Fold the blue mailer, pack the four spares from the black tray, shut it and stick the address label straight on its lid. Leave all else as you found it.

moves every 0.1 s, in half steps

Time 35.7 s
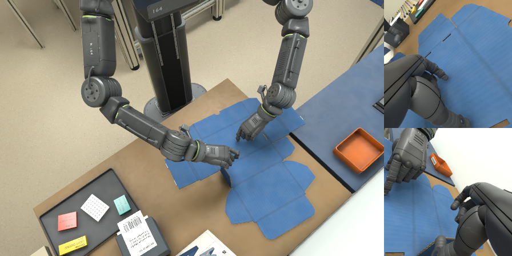C562 R506714337531595498595469496029t513510591i513568591m505537563r492534556l482532550e414675380 L531730367500600499586500552047t513501605i513420606m505463561r492466554l482467549e568660444

R387528579503504514500
R389536583503504516500e375494531
R389536585503504516500
R393538582503504516500
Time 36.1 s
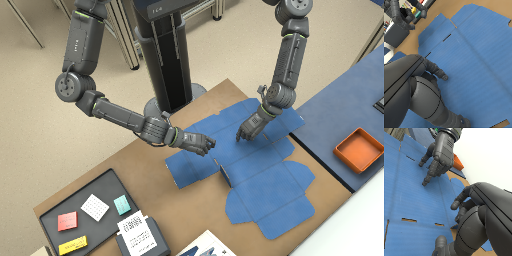C562 R488719351523597497597477493029t513510591i513568591m505537563r492534556l482532550e393675385 L530730367500600499586501552047t513501605i513421606m505463561r492466554l482467549e568660444

R409546574504504512500
R428556559504504510500
R460562538502502506500
R483564521
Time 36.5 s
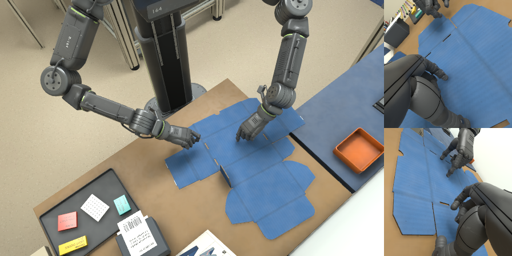C562 R477728360518598498598482491029t513510591i513568591m505537563r492534556l482532550e381673391 L530730367500600499586501552047t513502605i512421606m505463561r492466554l482467549e568660444

R498548510
R506532506
R516514507
R524506511
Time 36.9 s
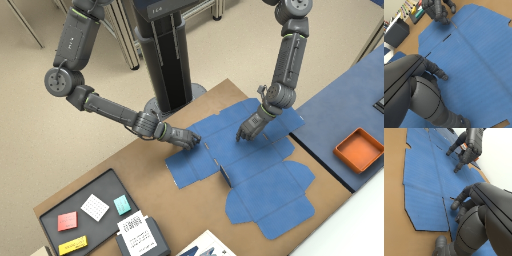C562 R478733361518598498598482491029t512510591i513568591m505537563r492534556l482532550e382676393 L530730367500600499586501552047t513502605i513421606m505463561r492466554l482467549e568660444

R522502511
R516500507t501500500
R510498504
R508496504
